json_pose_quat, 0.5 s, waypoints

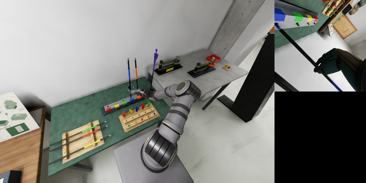R 568 -77 200, 100 1 -1, -1 100 -1, 5, tips 12 30 106, 18 48 104, 3 48 103. Base. Camera 10 125 824, 59 -28 -76, -43 -90 0
{"arm": {"position": [0.568, -0.077, 0.200], "rotation": [0.703, -0.010, 0.711, 0.000], "gripper": 0.005, "thumb": [0.012, 0.030, 0.106], "index": [0.018, 0.048, 0.104], "middle": [0.003, 0.048, 0.103]}, "base": [0.000, 0.000, 0.000]}

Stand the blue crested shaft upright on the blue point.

{"arm": {"position": [0.568, -0.077, 0.194], "rotation": [0.700, -0.009, 0.714, 0.001], "gripper": 0.000, "thumb": [0.012, 0.046, 0.100], "index": [0.017, 0.041, 0.102], "middle": [0.003, 0.041, 0.100]}}
